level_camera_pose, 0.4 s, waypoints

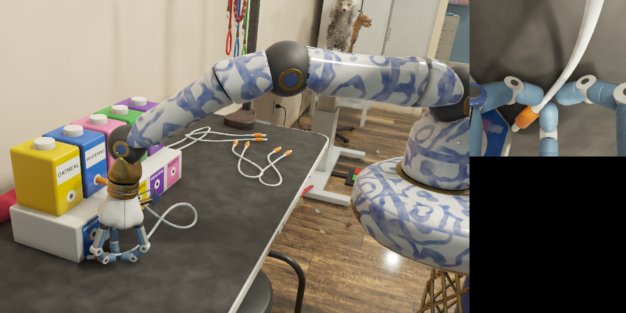R -206 582 764, -10 99 -8, 38 -4 -92, 12, tips 0 -13 133, 14 8 132, -10 7 133. Base. Camera 582, 3 40 92, 100 -7 0
R448646441490599492538496408012t500500500i500500500m500500500 B500500500

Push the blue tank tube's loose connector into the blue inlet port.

R448647441489599491538496408009t500499500i497498501m500500499
